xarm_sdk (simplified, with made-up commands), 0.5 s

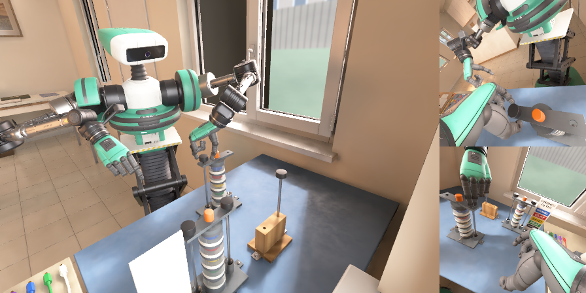R 416 -88 233, -11 31 -94, 94 34 1, 49, tips 15 3 124, 15 90 125, 6 44 75, -10 40 66, -22 39 59. L 457 136 255, -1 1 -100, 57 82 0, 23, tips 15 -22 124, 16 -75 126, 6 -44 66, -10 -41 58, -22 -40 52. Base. Camera 1095 -56 583, -85 33 -41, 38 92 -5
right.set_servo_cartesian([416.2, -87.5, 233.3, 179.4, -19.3, 110.3])
right.set_gripper_position(431)
right.move_thumb(14.6, 3.3, 124.0)
right.move_index(15.1, 90.1, 125.4)
right.move_middle(5.7, 43.9, 74.6)
right.move_ring(-9.7, 40.2, 65.6)
right.move_little(-21.5, 38.8, 59.3)
left.set_servo_cartesian([457.3, 136.1, 254.7, 180.0, -0.8, 145.5])
left.set_gripper_position(202)
left.move_thumb(15.2, -21.6, 124.4)
left.move_index(15.8, -75.0, 125.6)
left.move_middle(6.4, -43.9, 66.1)
left.move_ring(-10.2, -41.2, 58.0)
left.move_little(-22.0, -40.4, 52.0)
base.move(0.0, 0.0, 0.0)

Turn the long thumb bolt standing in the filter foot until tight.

right.set_servo_cartesian([415.7, -87.1, 233.6, 179.4, -19.2, 110.3])
right.move_thumb(14.7, 3.4, 124.0)
right.move_index(15.2, 90.3, 125.4)
right.move_middle(5.7, 44.0, 74.7)
right.move_ring(-9.7, 40.2, 64.9)
right.move_little(-21.4, 38.9, 59.3)
left.set_servo_cartesian([456.6, 135.4, 255.3, 180.3, -0.7, 207.9])
left.set_gripper_position(219)
left.move_thumb(15.1, -20.0, 124.3)
left.move_index(15.0, -74.9, 125.6)
left.move_middle(6.3, -43.3, 73.4)
left.move_ring(-10.1, -40.3, 65.0)
left.move_little(-21.3, -39.1, 58.9)
